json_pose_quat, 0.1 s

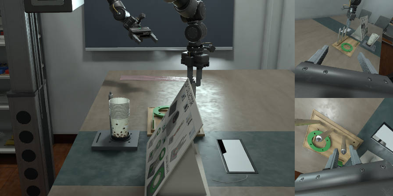R 601 -120 191, 0 0 -100, 66 -75 0, 32. L 427 324 284, 40 -86 -31, -91 -42 2, 88. Base. Camera 352 -1556 625, 4 94 -33, 100 -4 -1
{"right": {"position": [0.601, -0.120, 0.191], "rotation": [0.000, 0.936, 0.352, -0.001], "gripper": 0.032}, "left": {"position": [0.427, 0.324, 0.284], "rotation": [0.321, 0.686, -0.432, 0.490], "gripper": 0.088}, "base": [0.000, 0.000, 0.000]}

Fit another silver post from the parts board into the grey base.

{"right": {"position": [0.601, -0.120, 0.190], "rotation": [0.000, 0.936, 0.352, 0.000], "gripper": 0.000}}
